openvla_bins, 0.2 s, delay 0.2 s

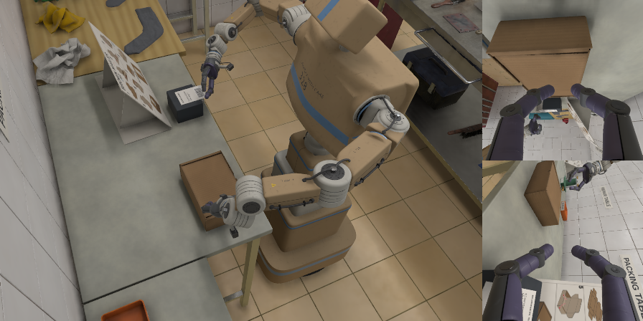R -133 -258 1490, -15 87 -47, -17 -49 -86, 23, tips 0 -20 146, 0 20 147. L -74 127 1216, -30 -2 95, -91 31 -28, 21, tips 0 19 146, 0 -19 147. Base. Camera 1189, 5 -60 -80

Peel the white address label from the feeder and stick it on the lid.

128 128 128 128 128 128 48 128 128 128 128 128 128 129 140 119 128 126 125 44 128 128 128 128 128 128 122 118 126
